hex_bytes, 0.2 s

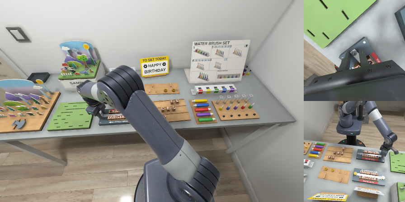R -303 645 406, 0 100 0, 30 0 95, 28. Base. Camera 685, 0 78 62, 100 0 0

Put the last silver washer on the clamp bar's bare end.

7AD84D6DB800800800BED800800800
